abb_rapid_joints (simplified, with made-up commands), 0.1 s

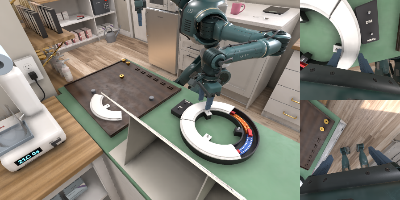R joints 120 18 -92 90 -62 97 -107, 415 -28 233, 0 0 -100, 0 -100 0, 110. L joints 88 130 -86 113 92 -91 -5, 149 584 55, 1 0 -100, 20 -98 0, 52. Torso joints 302. Base. Camera 380 1133 559, 1 -76 -65, -100 4 -5
T_ROB_R: MoveAbsJ [119.8,18.2,-92.3,89.9,-61.6,96.9,-107.1], v10, fine, tool0;
T_ROB_R: g_MoveTo 110.0;
T_ROB_L: MoveAbsJ [87.7,130.0,-86.1,113.4,92.2,-91.0,-4.8], v10, fine, tool0;
T_ROB_L: g_MoveTo 51.8;
Set_torso [301.7];
Set_base [0.0,0.0,0.0];

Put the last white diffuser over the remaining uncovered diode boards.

T_ROB_R: MoveAbsJ [119.8,18.1,-92.3,89.7,-61.6,97.0,-107.2], v10, fine, tool0;
T_ROB_L: MoveAbsJ [88.2,126.6,-82.5,113.2,93.5,-94.8,-10.5], v150, fine, tool0;
Set_base [0.2,-0.1,0.0];
